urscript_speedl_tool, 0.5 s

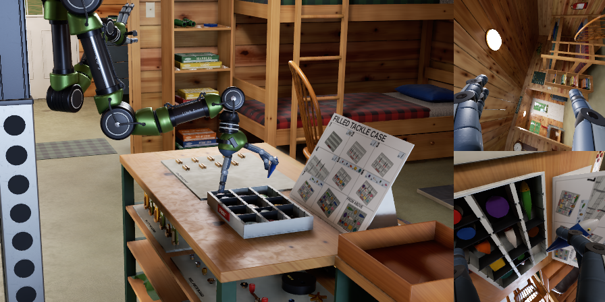R 84 612 1989, 54 83 -13, 83 -51 22, 126, tips 0 -104 126, 12 50 146, -12 78 145. L -383 240 2857, 35 -29 89, 10 96 27, 126, tips 0 75 145, 12 -74 147, -12 -74 147. Base. Camera 718, 0 26 97, 100 -1 0

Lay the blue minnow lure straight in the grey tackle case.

speedl(in_tool([-0.191, -0.015, 0.094, 0.77, 0.29, -0.95]), a=5) # right
rq_move(0) # right
set_thumb([0.000, 0.000, 0.000]) # right
set_index([0.000, 0.000, 0.000]) # right
set_middle([0.000, 0.000, 0.000]) # right
speedl(in_tool([0.001, 0.000, 0.000, 0.00, 0.00, 0.00]), a=5) # left
rq_move(0) # left
set_thumb([0.000, 0.000, 0.000]) # left
set_index([0.000, 0.000, 0.000]) # left
set_middle([0.000, 0.000, 0.000]) # left
set_base([0.000, 0.000, 0.000])
